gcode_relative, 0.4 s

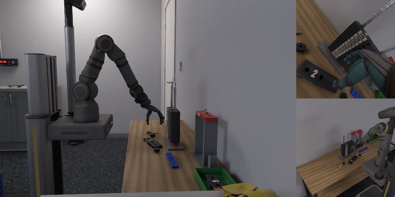R 427 103 131, 0 -4 -100, 99 14 0, 63, tips 13 2 104, 20 77 105, 5 77 105. Base. Camera 351 -1188 438, 3 99 -13, 100 -3 0

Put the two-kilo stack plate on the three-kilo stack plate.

G91 G1 X-10.3 Y-1.2 Z-56.5 A-0.5 B-0.1 C3.1 S63.0
